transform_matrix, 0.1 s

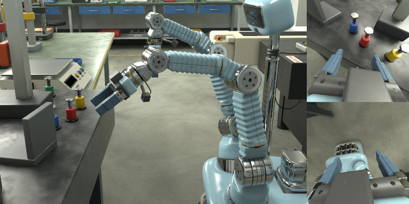R 424 -203 9, 0 0 -100, 0 -100 0, 94. L 583 348 46, 77 28 -57, 34 -94 -1, 80. Camera 378 1406 423, 3 -94 -33, -100 -3 -1
right matrix: 1.000 -0.001 0.000 0.424 -0.001 -1.000 0.000 -0.203 0.000 0.000 -1.000 0.009; gripper: 0.094
left matrix: 0.537 0.336 0.774 0.583 0.182 -0.942 0.283 0.348 0.824 -0.011 -0.567 0.046; gripper: 0.080

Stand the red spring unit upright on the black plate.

right matrix: 1.000 -0.001 -0.001 0.424 -0.001 -1.000 0.000 -0.203 -0.001 0.000 -1.000 0.009
left matrix: 0.499 0.339 0.797 0.617 0.177 -0.941 0.289 0.342 0.848 -0.003 -0.530 0.044
